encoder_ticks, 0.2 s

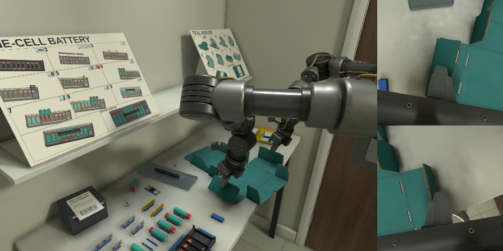R joints 89 10 -117 108 -66 -27 4, 492 -89 57, 31 2 -95, 5 -100 0, 0. L joints 91 37 -122 120 -59 -32 -9, 476 261 58, 31 2 -95, 5 -100 0, 0. Torso joints 773. Base. Camera -9 839 613, 70 -59 -39, -64 -77 0
3056,2163,722,3275,1300,1739,2091,0,3082,2464,656,3410,1382,1678,1942,0,773,0,0,2048

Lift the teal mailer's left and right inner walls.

3084,2155,742,3292,1275,1765,2117,0,3115,2445,668,3435,1344,1704,1995,0,773,0,0,2048
